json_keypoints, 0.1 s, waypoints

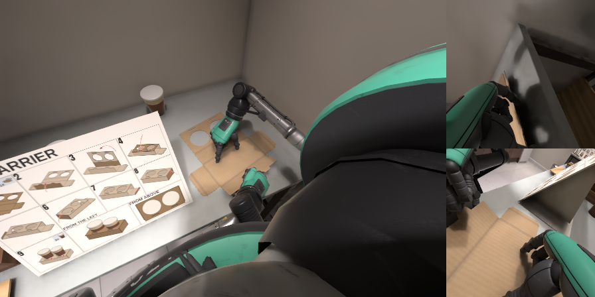R 357 -282 16, -19 -1 -98, -6 100 0, 53, tips 18 0 126, 16 92 127, 6 45 63, -10 43 56, -22 42 51. L 215 -251 23, 50 2 -87, -4 100 0, 47, tips 16 -4 124, 15 -89 124, 6 -43 74, -10 -40 66, -21 -39 59. Base. Head -36 54. Camera 76 -41 593, 44 -35 -83, -59 -81 3
{"right": {"points": [379.6, -280.8, 133.7, 359.1, -318.8, 15.8, 354.8, -245.5, 15.8], "thumb": [17.5, 0.1, 126.2], "index": [15.7, 92.5, 127.3], "middle": [6.1, 44.5, 62.8], "ring": [-10.0, 43.3, 55.9], "little": [-21.8, 41.5, 51.0]}, "left": {"points": [155.3, -253.4, 126.7, 213.8, -217.4, 22.7, 216.6, -284.3, 22.7], "thumb": [16.0, -4.2, 123.7], "index": [15.3, -89.1, 124.2], "middle": [6.1, -43.1, 73.9], "ring": [-9.6, -40.4, 66.1], "little": [-21.0, -38.9, 59.5]}, "base": [0.0, 0.0, 0.000], "head": [-0.628, 0.943]}

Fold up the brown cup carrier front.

{"right": {"points": [376.9, -282.9, 120.6, 356.0, -312.6, 2.7, 353.1, -254.5, 2.8], "thumb": [15.7, 9.2, 127.3], "index": [16.1, 82.5, 128.4], "middle": [6.1, 44.5, 63.6], "ring": [-10.1, 43.5, 55.7], "little": [-21.1, 40.5, 51.8]}, "left": {"points": [179.5, -253.6, 147.0, 237.7, -217.3, 42.9, 240.7, -284.3, 42.9], "thumb": [14.3, -4.1, 123.7], "index": [14.7, -89.0, 124.2], "middle": [6.1, -43.6, 73.2], "ring": [-9.7, -40.5, 66.1], "little": [-20.8, -38.8, 59.5]}, "base": [0.1, -0.3, 0.000], "head": [-0.627, 0.940]}
